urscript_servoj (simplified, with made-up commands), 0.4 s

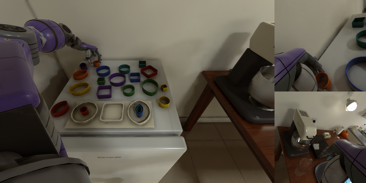R joints 149 45 -59 96 -94 115 -131, 468 -201 426, 0 0 -100, 100 0 0, 96, tips 15 -12 123, 21 106 124, 4 106 125, -13 107 122. L joints 109 90 -98 41 141 -55 -48, 372 720 23, 4 -17 -98, -97 -25 0, 35, tips 15 -21 124, 24 -71 125, 6 -71 125, -10 -40 65. Torso joints 369. Base. Head 50 45. Camera 157 62 401, 46 54 -70, 76 -65 0
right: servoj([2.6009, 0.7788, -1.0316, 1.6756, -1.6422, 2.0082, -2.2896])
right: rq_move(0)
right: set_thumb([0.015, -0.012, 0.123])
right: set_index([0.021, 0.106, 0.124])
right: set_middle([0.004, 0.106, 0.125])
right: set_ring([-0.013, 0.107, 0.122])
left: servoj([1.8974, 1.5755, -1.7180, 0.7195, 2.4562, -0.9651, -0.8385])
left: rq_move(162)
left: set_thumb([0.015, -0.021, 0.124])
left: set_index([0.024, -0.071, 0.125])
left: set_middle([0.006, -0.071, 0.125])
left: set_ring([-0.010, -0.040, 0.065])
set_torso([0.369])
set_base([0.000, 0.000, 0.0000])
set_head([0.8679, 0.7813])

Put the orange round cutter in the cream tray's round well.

right: servoj([2.5991, 0.7794, -1.0322, 1.6769, -1.6425, 2.0071, -2.2891])
left: servoj([2.0180, 1.6911, -1.6101, 0.9030, 2.2170, -1.0696, -0.7351])
left: rq_move(204)
left: set_thumb([0.015, -0.027, 0.123])
left: set_index([0.023, -0.068, 0.124])
left: set_middle([0.006, -0.067, 0.124])
left: set_ring([-0.010, -0.040, 0.061])
set_base([0.000, 0.000, -0.0001])
set_head([0.8660, 0.7801])
